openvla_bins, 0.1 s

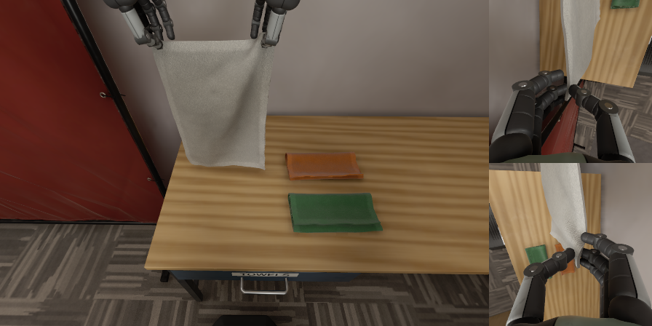R 43 -247 442, -17 38 91, 4 -92 39, 0, tips 0 -1 140, 23 25 147, 0 16 143, -23 21 147. L -177 -250 442, 19 39 90, 2 92 -40, 0, tips 0 6 142, 23 -19 147, 0 -10 146, -23 -16 147. Base. Head 0 49. Camera 1444, 0 -66 -75

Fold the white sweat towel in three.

128 128 128 128 128 128 1 128 128 128 128 128 128 128 128 128 128 128 128 128 128 128 128 128 128 0 128 128 128 128 128 128 128 128 128 128 128 128 128 128 128 128 128
